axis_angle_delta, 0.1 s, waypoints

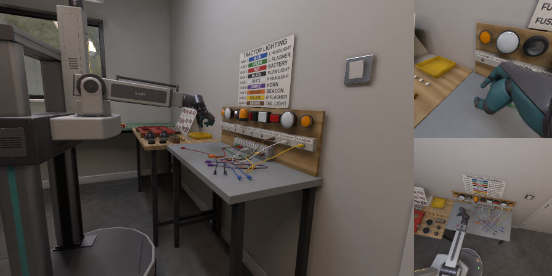R 634 265 928, -12 55 -83, 94 34 9, 11, tips 15 27 122, 15 68 123, 6 36 87, -9 31 78, -18 32 70. Base. Camera 341 -1054 1074, 22 96 -17, 97 -23 2

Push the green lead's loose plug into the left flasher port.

position: 2.4 -2.6 -1.7; rotation: -0.13 -0.06 -0.99 4.6; gripper: 1.0; thumb: 0.0 0.0 0.0; index: 0.0 0.0 0.0; middle: 0.0 0.0 0.0; ring: 0.0 -0.1 -0.1; little: 0.0 0.0 0.0
base: 0.0 0.0 0.0
